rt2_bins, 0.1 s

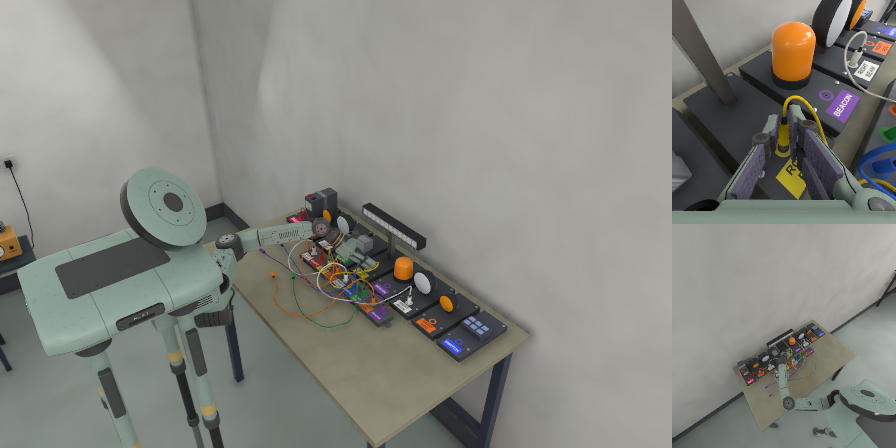R 882 -11 60, 51 -63 -59, -77 -63 0, 12. Base. Camera -176 -1238 1301, 49 68 -55, 80 -60 -1

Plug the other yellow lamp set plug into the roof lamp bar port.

0 127 130 128 128 128 128 255 128 128 128
